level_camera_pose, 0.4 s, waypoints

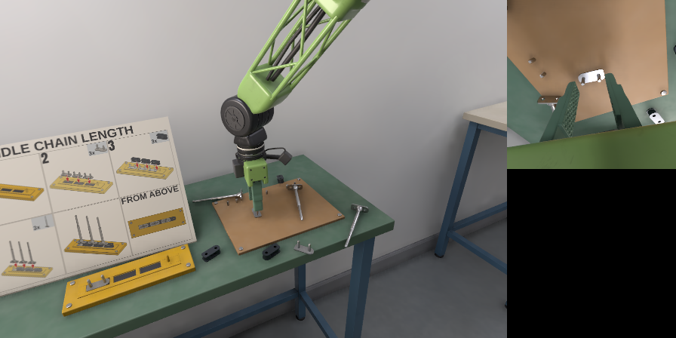R -28 443 638, 0 100 1, 23 1 -97, 40. Base. Camera 1299, -4 47 88, 100 8 0
R493611410500600501523501403040 B500500500

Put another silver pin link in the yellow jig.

R493616410500600500523500403040 B500499500
